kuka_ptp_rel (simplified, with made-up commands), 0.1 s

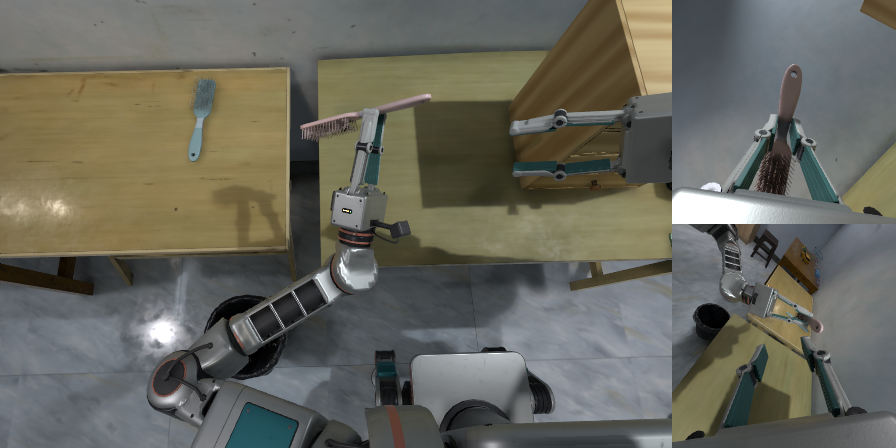R joints 109 34 -69 111 -94 57 -71, 548 61 1123, 17 86 -48, 62 29 73, 55. L joints 46 62 -53 133 -41 -62 -123, 635 272 1060, 88 -17 44, 31 -49 -81, 21. Torso joints 178. Camera 294 346 1649, 27 -1 -96, -3 -100 0

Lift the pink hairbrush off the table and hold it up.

R: PTP_REL {A1 -1.87, A2 0.18, A3 0.62, A4 1.69, A5 -5.62, A6 -3.87, A7 8.54}
R: GRIP(50.2)
L: PTP_REL {A1 1.58, A2 -0.74, A3 -0.69, A4 -2.03, A5 -8.13, A6 1.77, A7 2.99}
L: GRIP(0.4)
